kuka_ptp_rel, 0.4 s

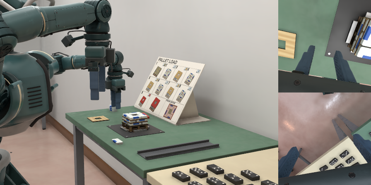R joints 147 50 -115 111 -51 97 -124, 353 -221 272, 0 0 -100, 0 100 0, 110. L joints 92 95 -84 117 -87 97 51, 328 449 88, 1 0 -100, 48 -88 0, 40. Torso joints 301. Base. Camera 508 -1239 456, -4 98 -18, 100 5 0

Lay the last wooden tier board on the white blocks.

R: PTP_REL {A1 -0.40, A2 0.23, A3 0.10, A4 0.41, A5 -0.35, A6 -0.26, A7 0.19}
L: PTP_REL {A1 1.13, A2 14.66, A3 -8.82, A4 2.22, A5 -4.19, A6 -6.34, A7 -12.63}
SET_torso({t1 3.0})
